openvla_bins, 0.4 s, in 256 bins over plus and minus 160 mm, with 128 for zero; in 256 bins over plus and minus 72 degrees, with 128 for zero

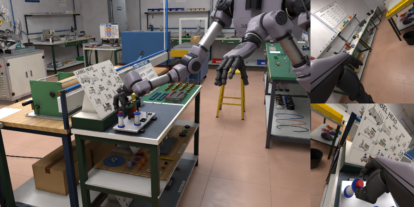R -190 40 1558, -2 95 32, -65 -25 72, 32, tips 15 23 124, 23 70 125, 5 70 125, -11 40 61, -27 39 54. L 264 -74 976, -1 100 10, 91 -3 42, 96, tips 15 12 123, 26 -105 124, 5 -106 125, -16 -106 122, -40 -102 103. Base. Camera 1424, -2 -95 -30

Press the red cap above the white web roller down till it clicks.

128 124 127 129 128 128 88 128 128 128 128 128 128 128 128 128 128 129 130 128 127 132 128 128 128 128 128 128 255 128 128 128 128 128 128 128 128 128 128 128 128 128 128 128 128 128 128
